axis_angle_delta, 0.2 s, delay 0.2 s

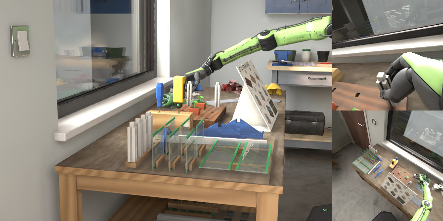R 320 -815 119, 72 17 -68, 21 -98 -1, 20, tips 15 28 125, 23 63 125, 6 63 125, -10 43 56. Base. Camera 2380 111 451, -87 -45 -19, -46 89 0

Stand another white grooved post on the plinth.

position: 0.0 0.0 -0.1; rotation: 0.52 0.79 -0.33 0.1; gripper: 3.0; thumb: 0.0 -0.5 0.0; index: 0.0 0.6 0.0; middle: 0.0 0.6 0.0; ring: 0.0 0.0 0.0
base: 0.0 0.0 0.0
